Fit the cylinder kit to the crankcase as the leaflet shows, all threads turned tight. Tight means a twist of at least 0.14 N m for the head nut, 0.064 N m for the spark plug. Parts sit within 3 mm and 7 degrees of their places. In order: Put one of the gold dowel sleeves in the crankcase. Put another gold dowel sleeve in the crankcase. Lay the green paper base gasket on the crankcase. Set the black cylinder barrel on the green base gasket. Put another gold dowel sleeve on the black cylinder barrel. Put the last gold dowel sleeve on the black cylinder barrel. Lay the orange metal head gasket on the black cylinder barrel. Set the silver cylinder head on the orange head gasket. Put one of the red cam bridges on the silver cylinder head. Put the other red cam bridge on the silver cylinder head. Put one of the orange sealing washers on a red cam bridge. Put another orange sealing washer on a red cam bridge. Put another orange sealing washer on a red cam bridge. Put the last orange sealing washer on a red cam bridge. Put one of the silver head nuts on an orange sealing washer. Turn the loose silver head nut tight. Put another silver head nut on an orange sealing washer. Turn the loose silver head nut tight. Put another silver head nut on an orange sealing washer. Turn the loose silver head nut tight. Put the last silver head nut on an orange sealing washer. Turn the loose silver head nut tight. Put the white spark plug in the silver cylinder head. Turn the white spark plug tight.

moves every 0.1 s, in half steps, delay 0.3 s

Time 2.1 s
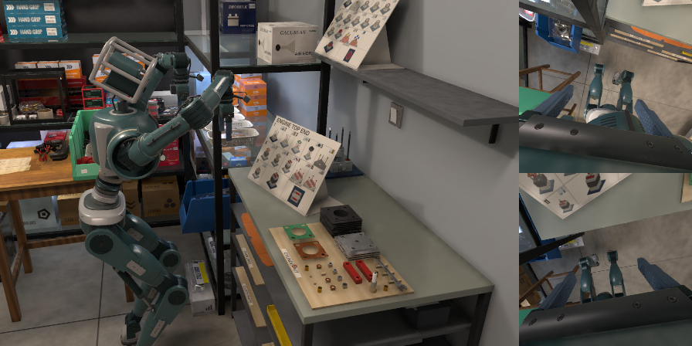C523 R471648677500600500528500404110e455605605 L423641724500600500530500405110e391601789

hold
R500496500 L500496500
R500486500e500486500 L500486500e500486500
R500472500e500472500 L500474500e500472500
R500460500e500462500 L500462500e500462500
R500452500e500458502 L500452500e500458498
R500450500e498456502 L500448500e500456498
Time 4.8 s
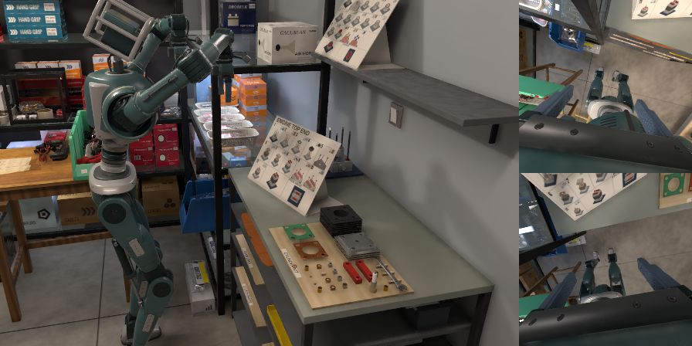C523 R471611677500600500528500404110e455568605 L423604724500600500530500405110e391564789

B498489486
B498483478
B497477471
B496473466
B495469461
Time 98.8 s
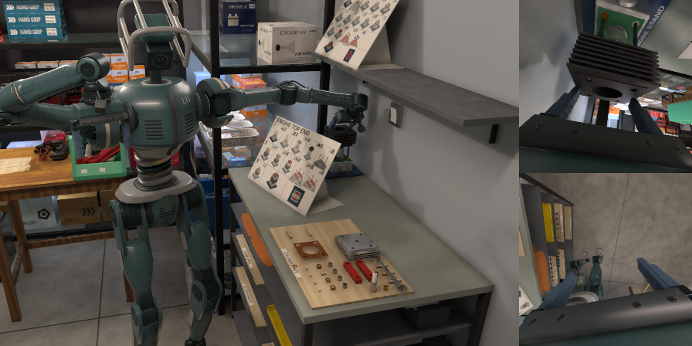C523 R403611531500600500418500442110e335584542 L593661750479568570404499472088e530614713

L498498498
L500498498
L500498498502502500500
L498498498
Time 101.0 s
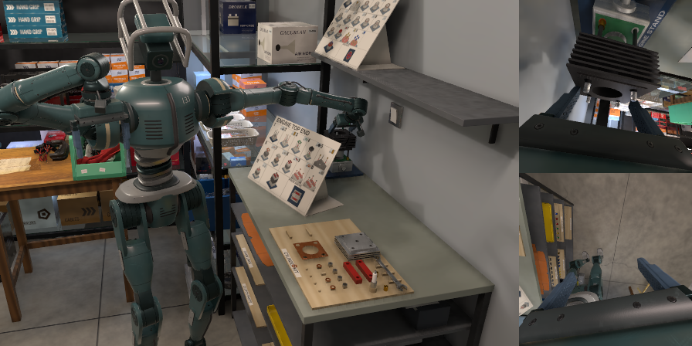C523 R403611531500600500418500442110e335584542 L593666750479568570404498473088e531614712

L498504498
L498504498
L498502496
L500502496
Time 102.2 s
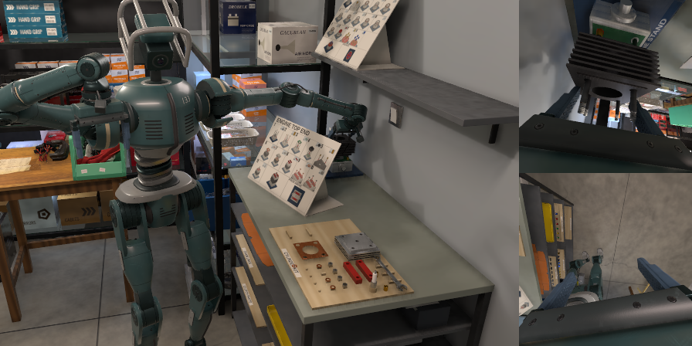C523 R403611531500600500418500442110e335584542 L593672750479568570404498473088e532615710

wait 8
L500492498
hold
hold
L498492498502500498500
L498494498504500496500
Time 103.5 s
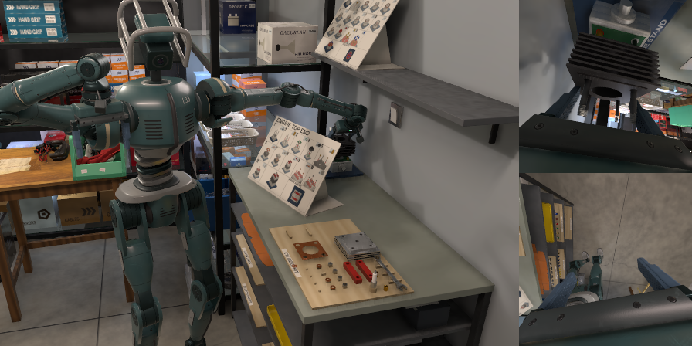C523 R403611531500600500418500442110e335584542 L593672750479568570404498473088e532615710

L498496496504500494500
L498498496
L500498496502500498500
L500498498
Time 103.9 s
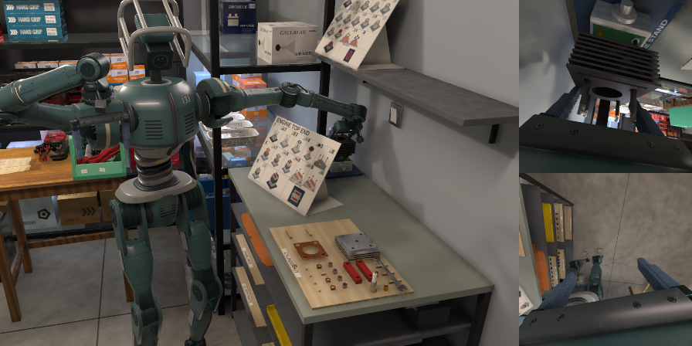C523 R403611531500600500418500442110e335584542 L593672750480567571404500473088e531615711

L500498498
L500500498
L500502496
L500504496
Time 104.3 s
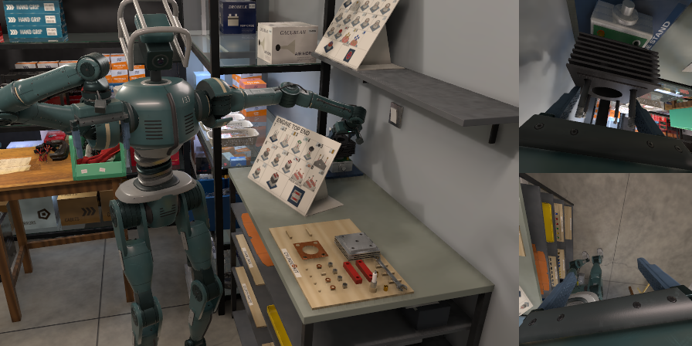C523 R403611531500600500418500442110e335584542 L593673750481567572404501473088e531615711

L500504496
L500504498
L500504496
L502504496
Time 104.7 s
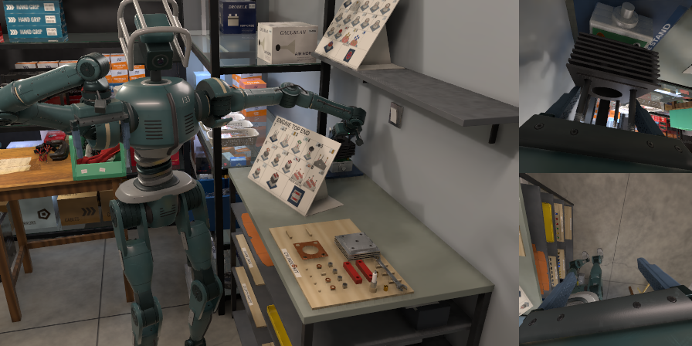C523 R403611531500600500418500442110e335584542 L593675750481567572404501473088e532616710

L502502496
L500500496
hold
hold
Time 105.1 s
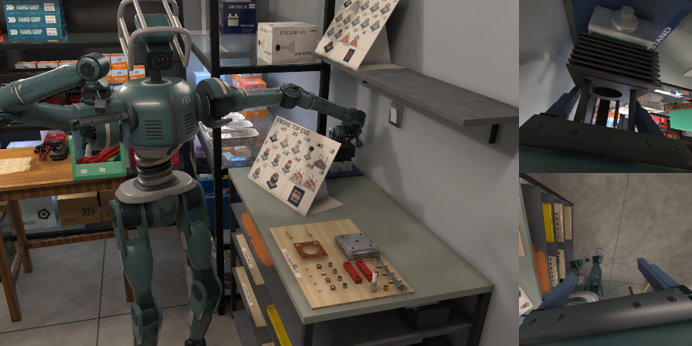C523 R403611531500600500418500442110e335584542 L593677750481567572404501473088e533616709

L500494498
L500494498502500500500
hold
hold
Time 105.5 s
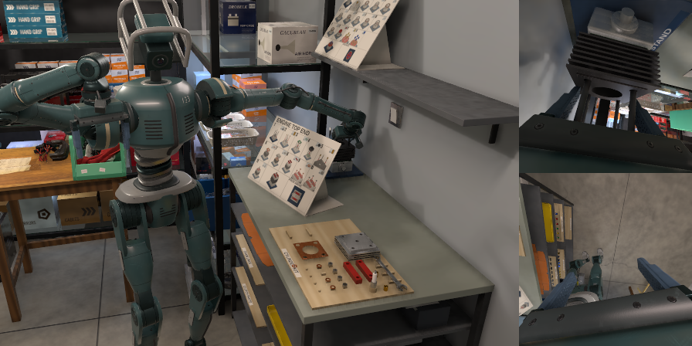C523 R403611531500600500418500442110e335584542 L593678750481567572404501473088e533616709

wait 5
L498498500500500500510
L498498500500500500509
hold
hold
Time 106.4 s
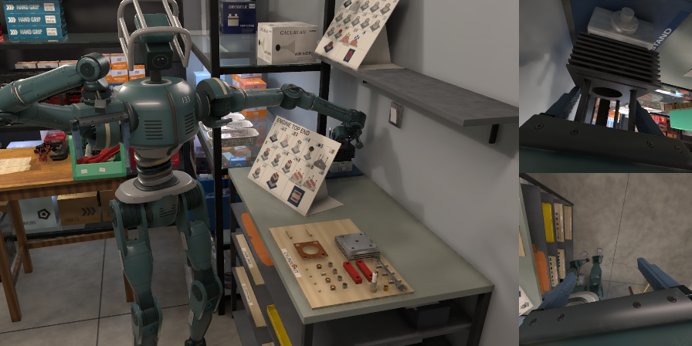C523 R403611531500600500418500442110e335584542 L593678750481567572404501473088e533616709

L502490500500500498500
L500466500498500498500
L498442500
L498426500
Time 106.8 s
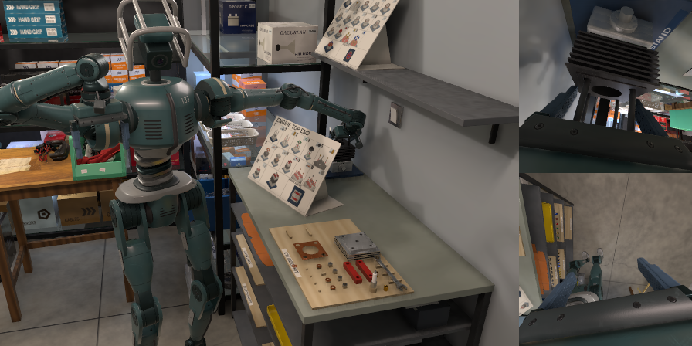C523 R403611531500600500418500442110e335584542 L593677750481567572404501473097e532616709

L500420494500500500460
L501420484498498498460
L505434460495496492460
L507458430491494485460
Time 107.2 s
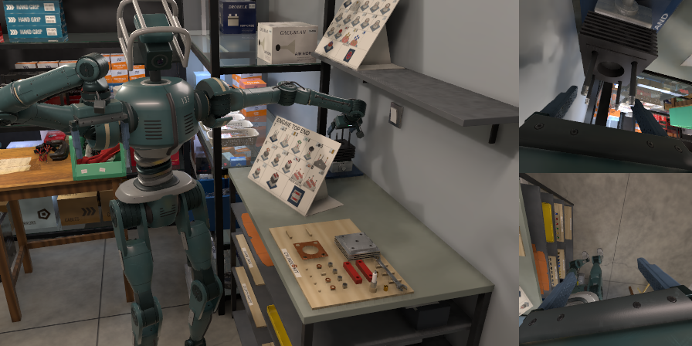C523 R403611531500600500418500442110e335584542 L593662749482568571404502473097e529614715

L510482421491492483460
L509500434495492488460
L505508460496494494461
hold
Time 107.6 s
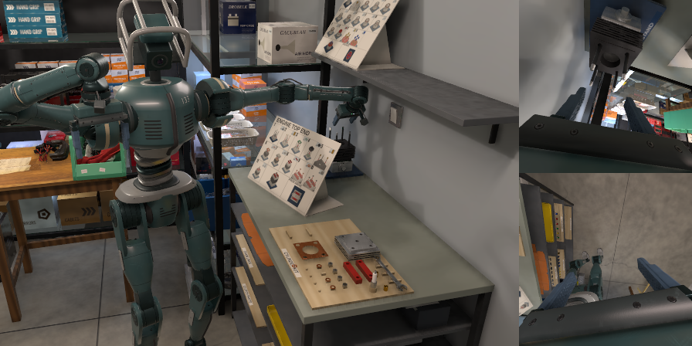C523 R403611530500600500418500442110e335584542 L594652737486573567405510469061e529613715

hold
L500500500
hold
hold
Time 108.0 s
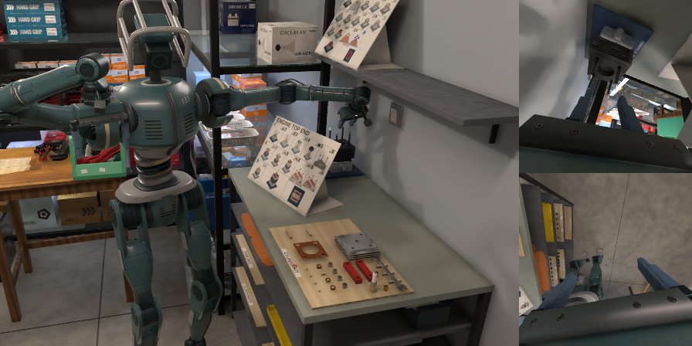C523 R403611531500600500418500442110e335584542 L595653732486574565407512466035e530613713

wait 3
L502502500
hold
L502502500
hold
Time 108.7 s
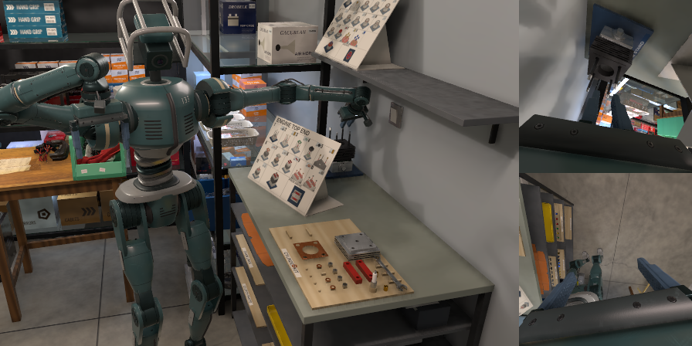C523 R403611530500600500418500442110e335584542 L595653732486574565407512466022e530613713

hold
hold
B505498500
B515495500
B526491500
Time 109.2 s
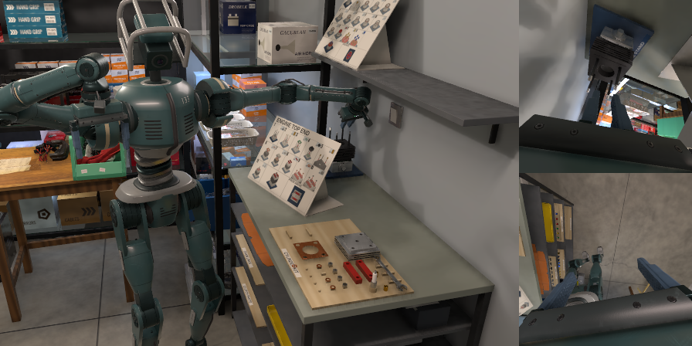C523 R403611530500600500418500442110e335584542 L596653732486574565407512466022e530613713

B536487500
B544484500
B551481500
B557479499
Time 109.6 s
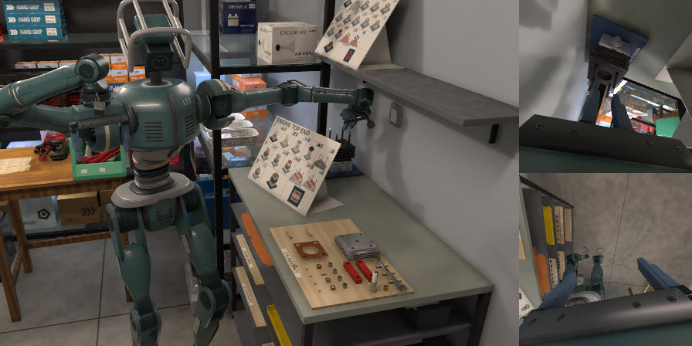C523 R406611521500600500418500442110e338584532 L598653722486575565407512466022e533613703

B561478499
B563477500
B563477500
B561478500
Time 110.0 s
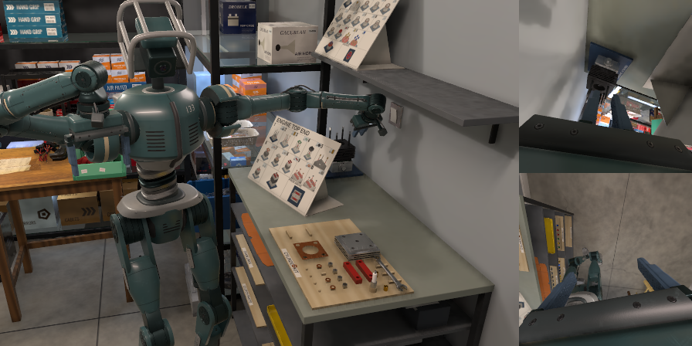C523 R412611496500600500418500442110e344584508 L605653697486574565407512467022e540613678

B557480500
L500500502 B552481500
B545484500
B537487500
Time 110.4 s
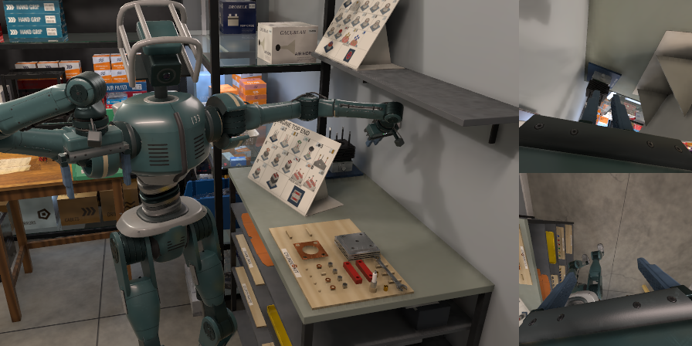C523 R420611468500600501418500442110e352584480 L613653669486574565407512467022e548613651

B528490500
B517494500
B507497500
hold
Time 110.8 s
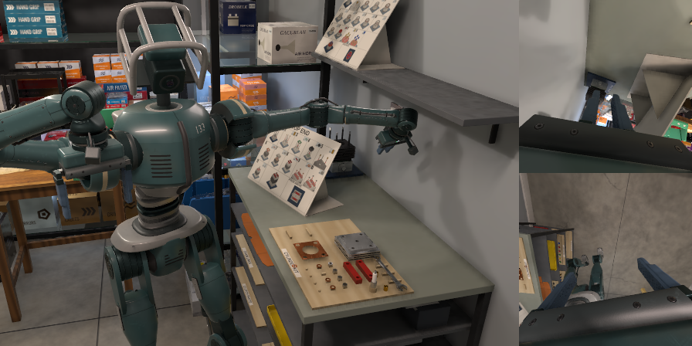C523 R425611451500600501418500442110e357584463 L618653652486574566407512467022e553613634

hold
hold
hold
hold
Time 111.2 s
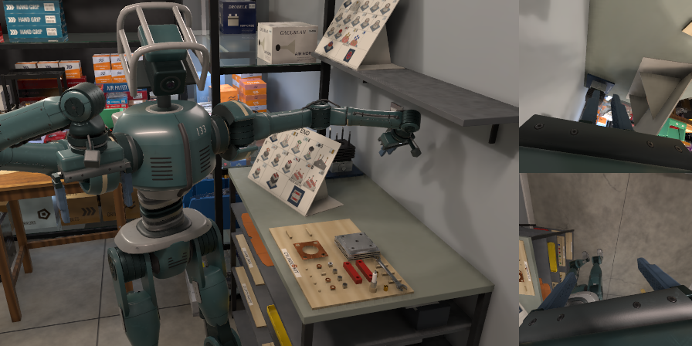C523 R425611450500600500418500442110e357584461 L618653651486574565407512467022e553613632

hold
L498512476495492492500
L496526446487484483500
L494538415482476475500
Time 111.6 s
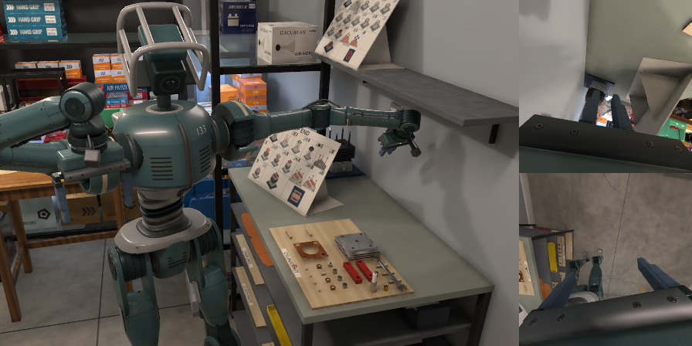C523 R425611450500600500418500442110e357584461 L618653651486574565407512467022e553613632

L492546393478468470500
L485548379478458476500
L479548374479452482500
L477544370481450487500
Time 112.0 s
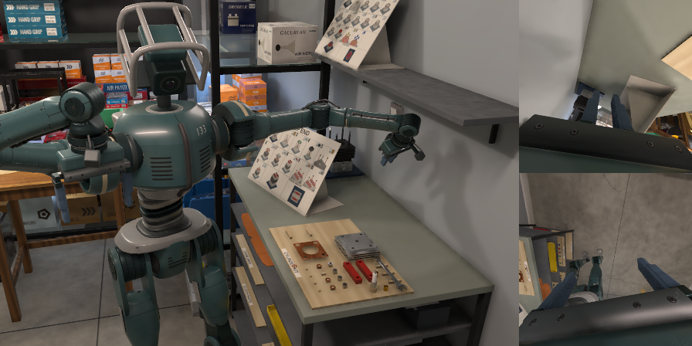C523 R425611450500600500418500442110e357584461 L617661634491584554417523450022e553613632

L475542370483450489500
L475540372483452489500
L475538372483452489500
L475538372484452493500
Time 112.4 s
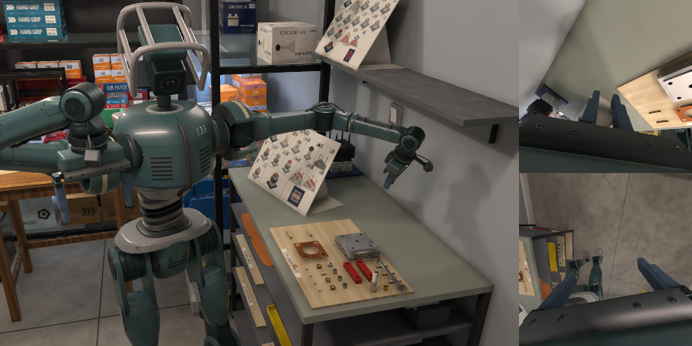C523 R425611450500600500418500442110e357584461 L613671607485591537443523421022e557613624

L473538372486452497500e520502447
L473538372486450501500e520502441
L475536370486448501500
L475536370486446501500
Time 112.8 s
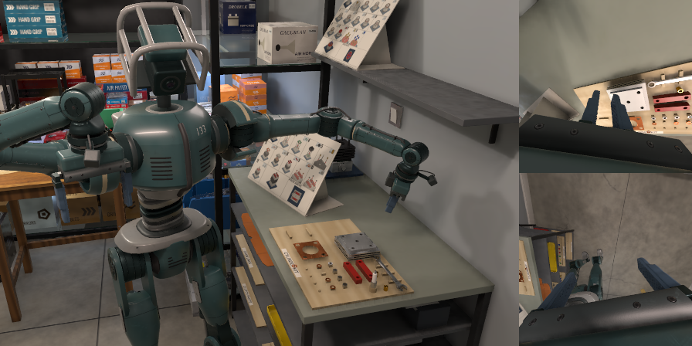C523 R425611450500600500418500442110e357584461 L607679579480596521475516404022e562615614

L473536372486446501500
L473536374488450503500
L471536376490458505500
L472542386491462507500
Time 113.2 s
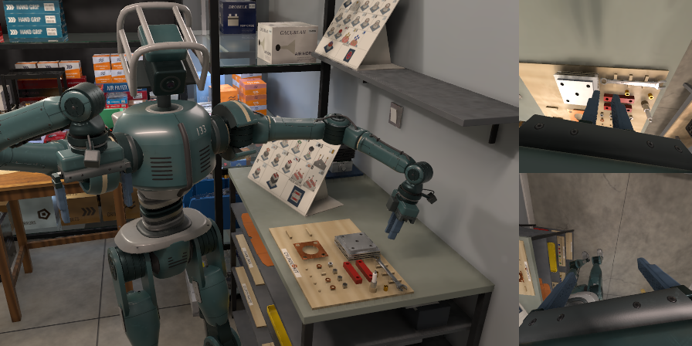C523 R425611450500600500418500442110e357584461 L602688551475597502514506401022e565617602

L477548404491464507500e498522440
L486550443494478504500
L496544476
L498528496
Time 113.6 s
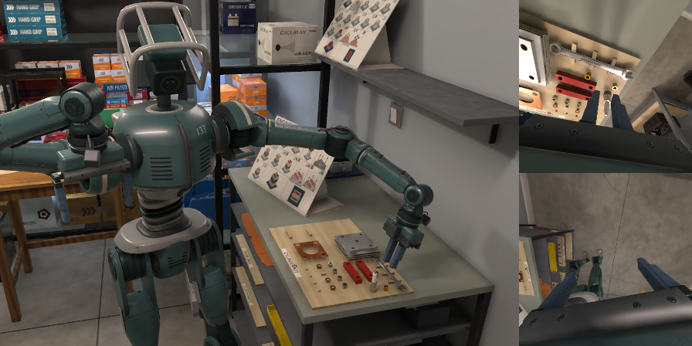C523 R425611450500600500418500442110e357584461 L596697527471595488543501409022e565623587

hold
L502500502500500500500
hold
hold
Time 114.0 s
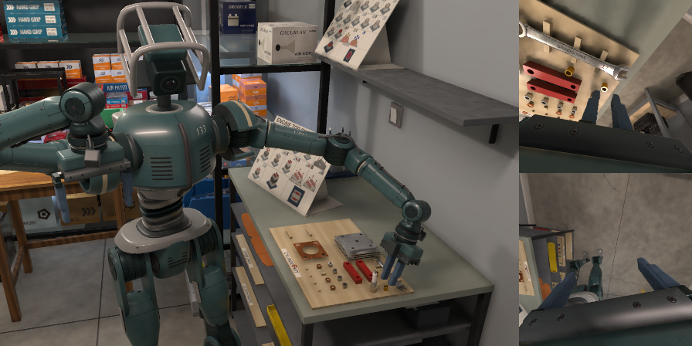C523 R426611450500600500418500442110e357584461 L595703524471595486545500411022e564626584

hold
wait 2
L500512504
L501522508
L502524506
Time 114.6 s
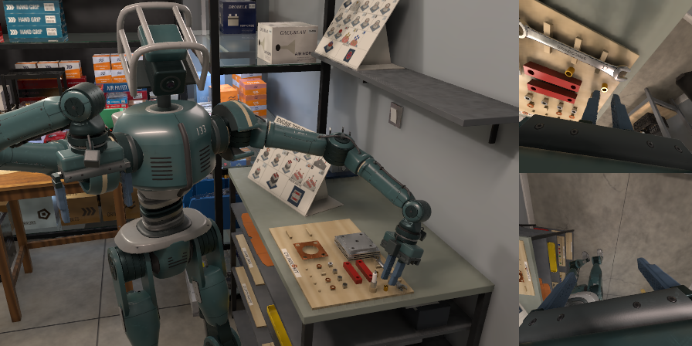C523 R425611450500600500418500442110e357584461 L595703524471595486545500411022e564626584

L502520502
L500518500
L500516500
L500510498
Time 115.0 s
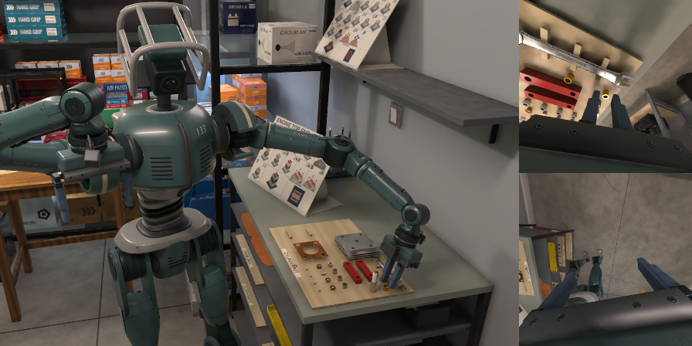C523 R425611450500600500418500442110e357584461 L596708525471595486545500411022e564628583

L500504500
hold
L500500500500500500487
L500500500
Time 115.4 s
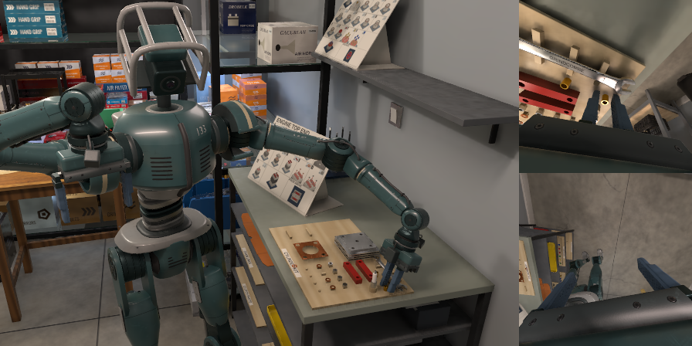C523 R425611450500600500418500442110e357584461 L596710525471595486545500411022e564629582

hold
hold
L500498500
L500482500
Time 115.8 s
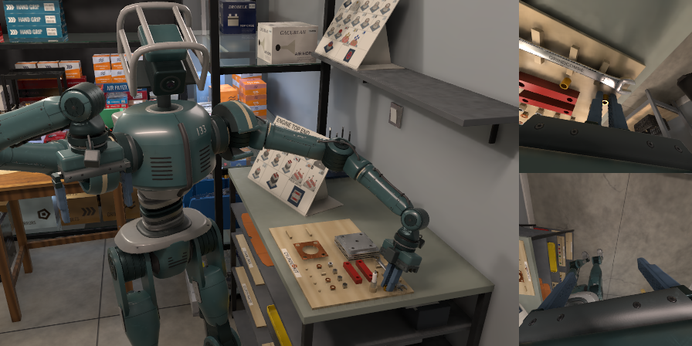C523 R425611450500600500418500442110e357584461 L595710525471595486545500411011e564629582

L500462500
L500448500
L500446500
L500452500
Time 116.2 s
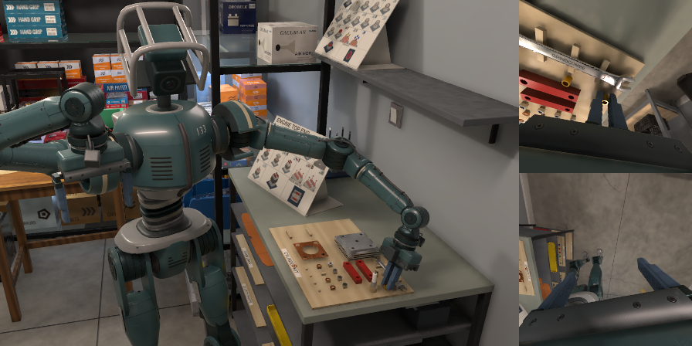C523 R426611450500600500418500442110e357584461 L595706525471595486545500411011e564627584

L500462500
L500478502500500502500
hold
hold
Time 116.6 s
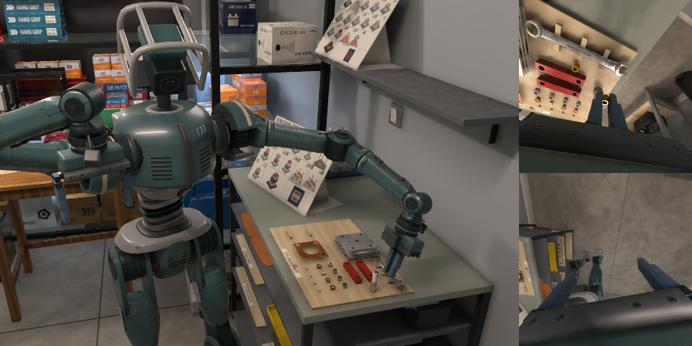C523 R425611450500600500418500442110e357584461 L596696525472595486545500411011e565623587

hold
hold
B496501500
B487505500
B475509500
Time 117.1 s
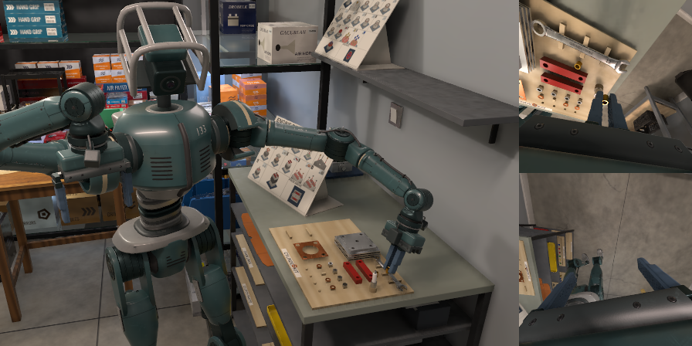C523 R425611450500600500418500442110e357584461 L596695525471594485545500411011e565623588

B463514500
B452517500
B446520500
B443521500
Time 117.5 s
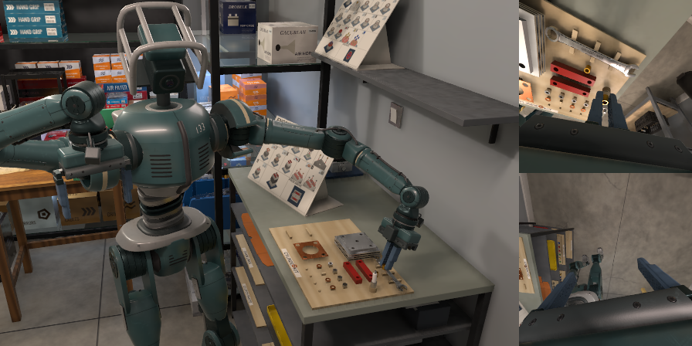C523 R423611459500600501418500442110e354584471 L593695535471595486545501411011e562623597

B443521500
L500500498 B447519500
B454517500
B464513500
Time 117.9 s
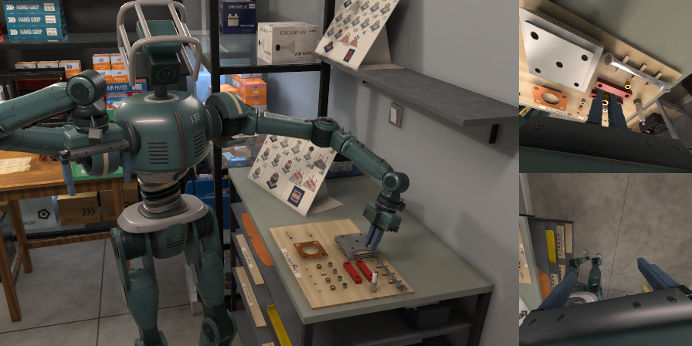C523 R416611484500600500418500442110e348584496 L586695560471594485545500411011e555623622

B476509500
B489504500
hold
hold
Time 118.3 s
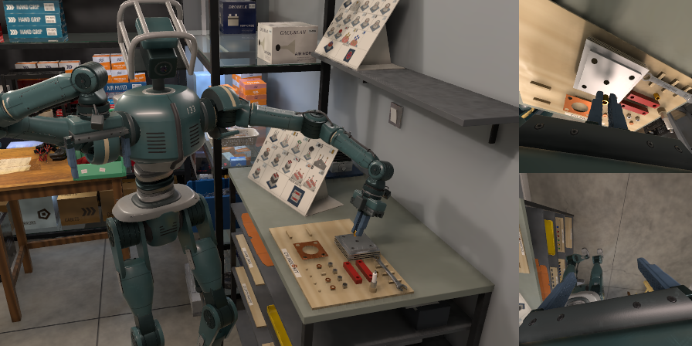C523 R411611502500600500418500442110e343584513 L581695577471594485545500411011e551623639

hold
hold
hold
hold
